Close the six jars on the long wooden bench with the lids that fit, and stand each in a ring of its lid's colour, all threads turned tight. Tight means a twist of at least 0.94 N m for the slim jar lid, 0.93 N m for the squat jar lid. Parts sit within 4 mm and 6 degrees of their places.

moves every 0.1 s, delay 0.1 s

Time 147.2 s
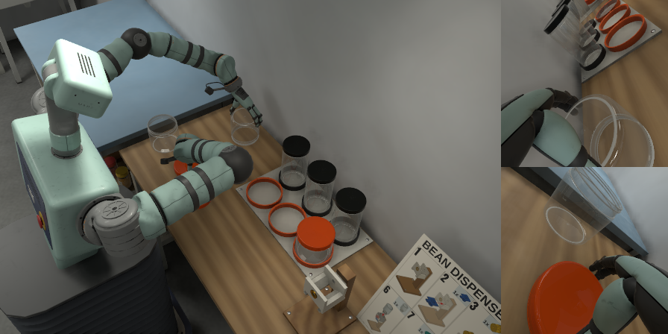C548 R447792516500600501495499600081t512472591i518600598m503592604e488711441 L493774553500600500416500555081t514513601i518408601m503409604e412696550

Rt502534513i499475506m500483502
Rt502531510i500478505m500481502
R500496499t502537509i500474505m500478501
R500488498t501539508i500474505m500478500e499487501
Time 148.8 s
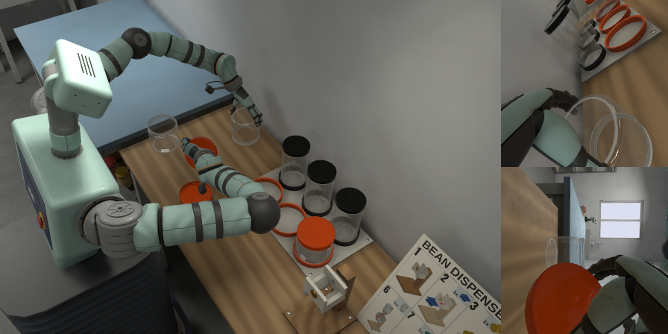C548 R459767507520565574415473546081t514478598i518591602m503589605e503715406 L493772553499600500416499555081t513513602i518407601m503407604e413695549

R521472482518482476500 L497481489487497500500
R521474482517482474500 L497488485483496501500
R522475483517483474500 L497493482480496501500
R522476484517483474500 L496494480479496501500
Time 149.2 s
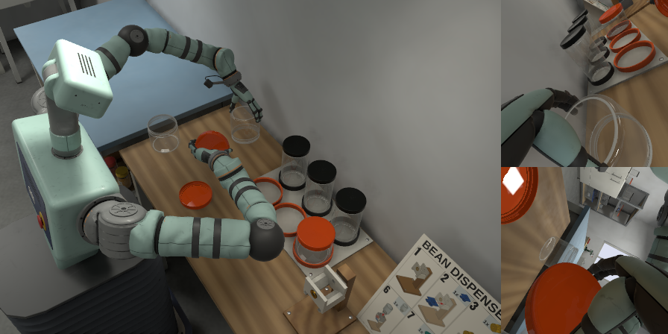C548 R469754500514534593401500515081t513478598i518591602m504589605e504717389 L493766548499598482414509551081t513513602i518407601m503407604e410695551

R522477484516483472500 L496492478479495502500t499465502i498528504m501522501
R522478484515484472500 L495490476479495502500
R521478484514485471500t499536508m500477500 L495488475480495502500
R521478485513485470500 L495487475480495502500
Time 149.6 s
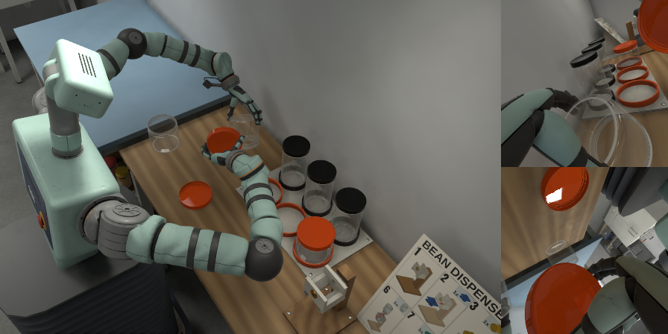C548 R479743493498508600409540495081t513478598i518591602m504589605e502718379 L492763537499588452411521540081t513513602i518407601m503407604e407699554

R522478485512485470500 L494485475480495502500
R523478485511485470500 L494484475480494503500t499466502
R523478485509486469500 L495483475479494503500
R523479485508486468500 L495483476479494503500
